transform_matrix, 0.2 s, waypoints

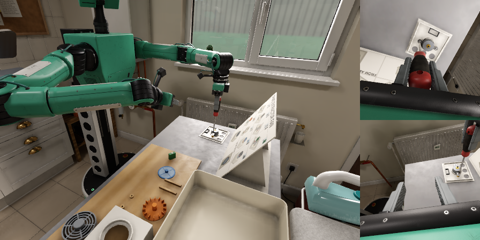R 539 -219 234, 11 88 -46, 99 -12 0, 56. L 726 -71 184, 0 0 -100, -2 100 0, 33. Base. Camera 810 -886 525, -28 84 -47, 94 33 3
right matrix: 0.052 0.992 0.111 0.539 0.456 -0.123 0.882 -0.219 0.889 0.004 -0.459 0.234; gripper: 0.056
left matrix: -1.000 -0.016 0.004 0.726 -0.016 1.000 0.000 -0.071 -0.004 0.000 -1.000 0.184; gripper: 0.033
base: 0.000 0.000 0.000

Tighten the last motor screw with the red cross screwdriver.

right matrix: 0.052 0.992 0.111 0.539 0.456 -0.123 0.881 -0.219 0.888 0.005 -0.459 0.234
left matrix: -0.970 -0.242 0.002 0.726 -0.242 0.970 0.001 -0.071 -0.003 0.001 -1.000 0.186; gripper: 0.000
